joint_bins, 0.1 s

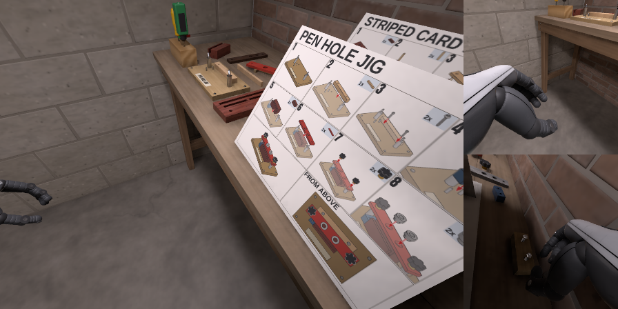R joints 61 72 -27 73 78 -63 5, 596 -570 913, 13 15 -98, 97 -21 10, 10, tips 18 30 107, 17 65 108, 6 44 74. L joints -9 46 39 111 83 -66 18, 449 428 827, 16 -62 -77, -97 -24 0, 34, tips 15 -22 124, 21 -71 125, 4 -72 125. Torso joints 181. Base. Head 0 45. Camera 207 0 1235, 71 0 -70, 0 -100 0

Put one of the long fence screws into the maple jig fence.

132 122 126 123 124 128 127 25 128 128 128 128 128 128 128 128 128 128 128 128 128 128 128 128 91 128 128 128 128 128 128 128 128 128 128 128 128 128 128 128
